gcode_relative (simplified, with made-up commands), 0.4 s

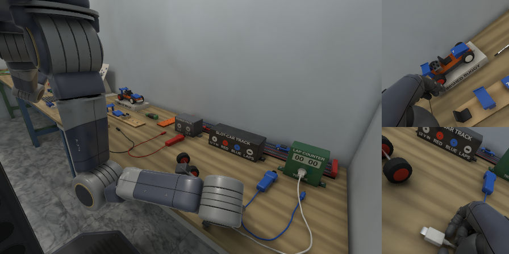R 256 -465 -4, 0 26 -97, 100 0 0, 9, tips 17 29 106, 18 63 108, 7 43 74, -10 40 66, -21 39 60. L 426 539 196, 0 0 -100, -100 0 0, 96, tips 15 12 123, 21 -106 124, 4 -106 125, -13 -107 122, -28 -104 102. Base. Camera -59 -620 414, 72 56 -41, 62 -78 4

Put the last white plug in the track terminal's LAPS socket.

T1 G91 G1 X0.0 Y0.0 Z0.0 A0.0 B0.0 C0.0 S0.6
T1 M100 (thumb) 0.4 2.3 -0.6
T1 M100 (index) 0.7 -5.5 -0.4
T2 G91 G1 X0.4 Y-0.1 Z-0.2
